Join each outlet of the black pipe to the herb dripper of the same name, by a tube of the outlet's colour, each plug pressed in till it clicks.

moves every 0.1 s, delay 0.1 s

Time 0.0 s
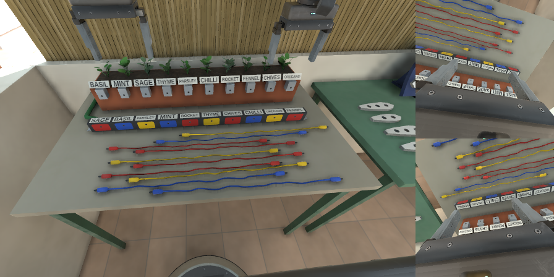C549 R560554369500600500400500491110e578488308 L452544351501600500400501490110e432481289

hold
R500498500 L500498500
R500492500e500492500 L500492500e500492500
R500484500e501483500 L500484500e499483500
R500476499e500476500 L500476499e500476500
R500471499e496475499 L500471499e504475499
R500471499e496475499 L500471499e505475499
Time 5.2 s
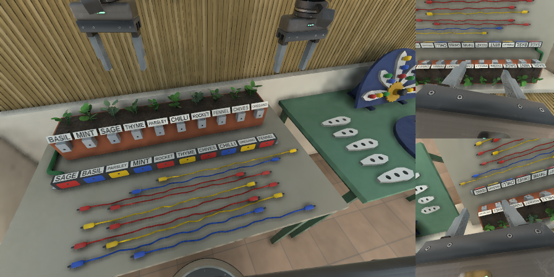C549 R560562367501600496403500477063e579489307 L451552348500600495400500501070e427482289

R503535491495480498500e504514511 L495539483494517501460
R504536495495481497500 L494541486494517501500
R504537495495480497500 L494542486494517501500
R504536494495480497500 L494540485494517502500
R503534493496480497500e499517512 L494538484495517502500
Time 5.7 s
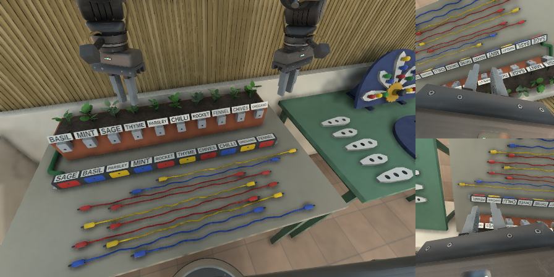C549 R562580364508599488416500446025e580496313 L448572340496599486404500530025e419488294

R505534492496480496500e500521514 L494539484495517503500
R505534493496480495500 L494540485495516503500e497520515
R504535495497480495500 L494540486495516503500e496525518
R504536495497481495500 L493540486495517503500e498525517
R503535495497481495500e499521511 L492539486495517504500
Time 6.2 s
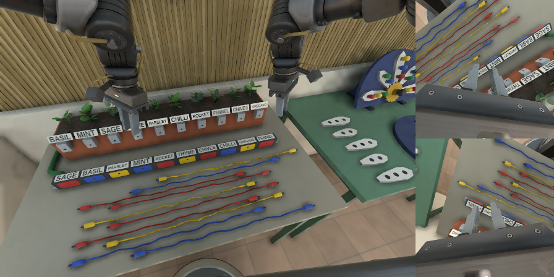C549 R564597361520597486440501420025e579505319 L445591333487597480417500556025e417497301

R504534494497480495500e499523512 L493539487496517504500
R505535494498480495500 L495540488496517504500
R505535495498480495500e497522510 L496540489496517505500e508530517
R504535496499480495500e497523510 L494540490496517505500e508533518
R504534496499480494500e495522509 L494541491497517505500e512531516
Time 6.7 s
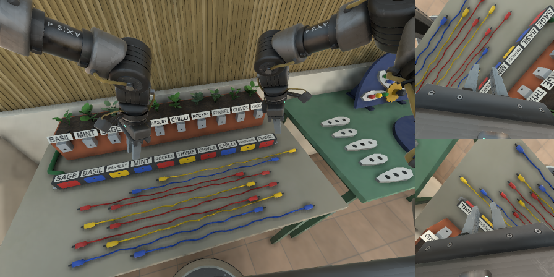C549 R566613359531595490467501406025e577515325 L442610327475594478435500576025e421509309

R504534496499480494500e495523509 L494541492498517505500e517527514
R504535496500480494500e497527509 L495541491498517505500e520527512
R504535496500480495500 L496540491498516505500
R504534496501481495500 L496538492498515505500
R503531497501483495500e494525506 L495535493498514505500e510537510
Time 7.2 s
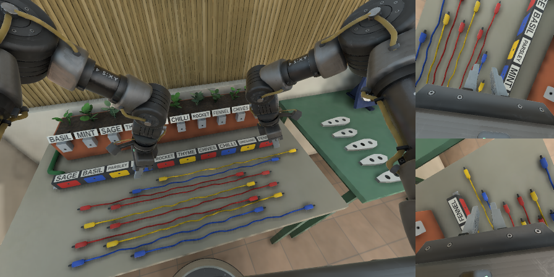C549 R568632357543590502505500400025e575528329 L439632323460590484462500592025e429524316

R502527497501487496500e499527506 L496528495499510503500e504532507
R501522497500492497500e501523504 L498521496500505502500e502523505
R501513498 L499510498
hold
R500499500501500500500
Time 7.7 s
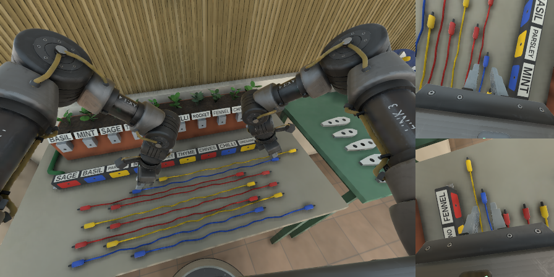C549 R570645355547588511524500403025e574538331 L438645320453588489475500597025e433537319

L500500500
hold
R503502501 L498502500
R507507502 L494506500
R512514504500499500500 L488513501
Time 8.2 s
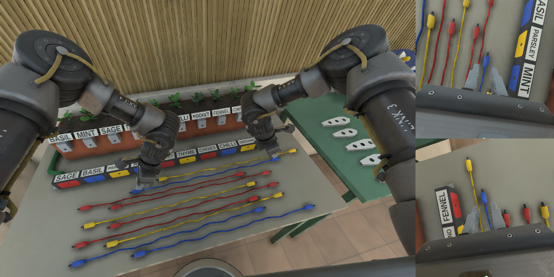C549 R570645355547588512524501403025e574538332 L438645320454588489475499597025e432537320

R517521506e518522500 L483522502
R517526506e519530500 L483527502
R513527504e516531499 L489527502499500500500e488527502
R506524502e507526499 L495522501e491526501
R502519500500499500500 L498518499e495521501
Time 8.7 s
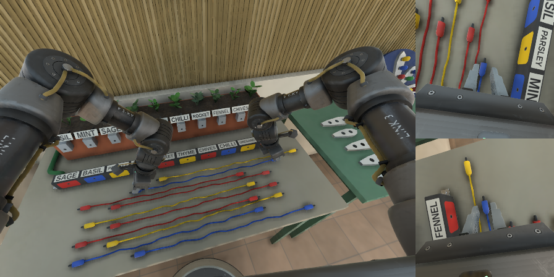C549 R577655358547588512525500403025e580549332 L431655321453588488475500597025e428546320

R500511500 L499512499
R500505500
R500501500
hold
R499500500500500500475 L500503500501500499475
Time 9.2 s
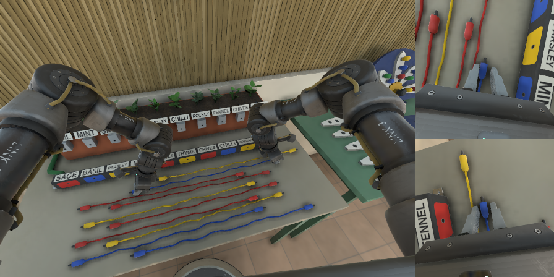C549 R577660358547588513526500403025e581554332 L430659321453588488475500597025e427551321

hold
hold
L500503500500500500500
L500501500
hold
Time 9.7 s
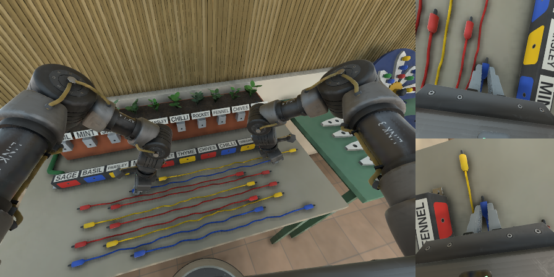C549 R577660358546588513526500403013e581554332 L431660321454588488475500597014e427551320

hold
hold
R499492500 L501493500
R497482500 L502483501500501500500
R495467500501495501500 L504468502501505500500
R493458499502490501500 L506457503503510500500
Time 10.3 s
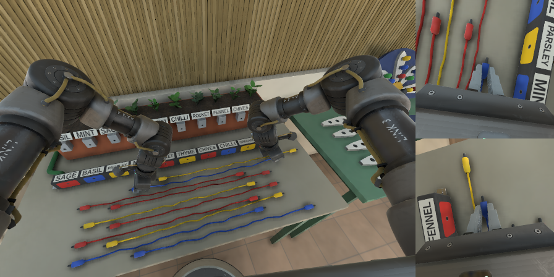C549 R577657358547588513526500403013e581552331 L431657321454588488476500597014e426549320

R492452498503484501500 L508452504504516501500
R489453496504482501500e511458493 L510454505504519501500e510457494
R486454494504481502500 L514457507504520501500
R483457491504480502500 L518459508504519500500
R480460487503480502500 L522461509504519500500
